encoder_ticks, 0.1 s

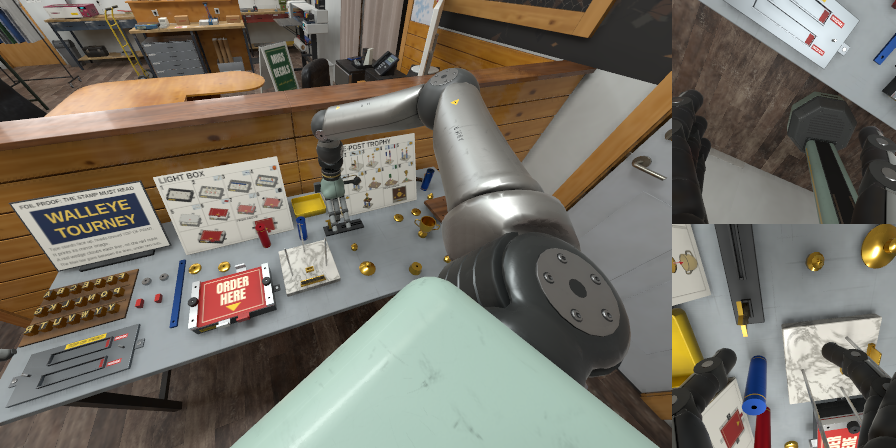R joints 107 48 -129 82 -68 19 -36, 555 -396 163, -8 3 -100, -93 37 9, 74, tips 0 -51 145, 23 103 129, 0 40 146, -23 103 129. L joints 131 51 -140 92 -73 23 -140, 543 420 291, 0 0 -100, 11 -99 0, 126, tips 0 76 145, 23 -74 147, 0 -74 147, -23 -74 147. Torso joints 861. Base. Camera 117 -49 735, 51 -42 -75, -63 -77 0
3261,2591,581,2979,1273,2261,1642,74,0,-51,145,23,103,129,0,40,146,-23,103,129,3534,2629,460,3097,1218,2315,459,126,0,76,145,23,-74,147,0,-74,147,-23,-74,147,861,0,0,2048

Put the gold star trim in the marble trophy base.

3179,2547,612,2844,1287,2268,1580,55,0,-42,145,23,102,130,0,28,146,-23,103,129,3535,2630,459,3098,1218,2315,459,126,0,76,145,23,-74,147,0,-74,147,-23,-74,147,861,0,0,2048
